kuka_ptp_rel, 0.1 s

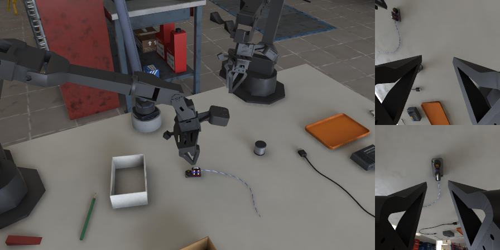R joints 65 27 83 -3 58 11, 284 -7 891, 14 17 -98, -82 57 -1, 34. L joints 65 -23 127 2 59 119, 178 208 982, 10 -28 -96, -81 54 -24, 51. Camera 775 -370 1482, -64 45 -62, 57 82 0

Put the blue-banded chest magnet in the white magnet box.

R: PTP_REL {A1 0.11, A2 0.92, A3 0.00, A4 -0.34, A5 -0.70, A6 0.37}
R: GRIP(30.3)
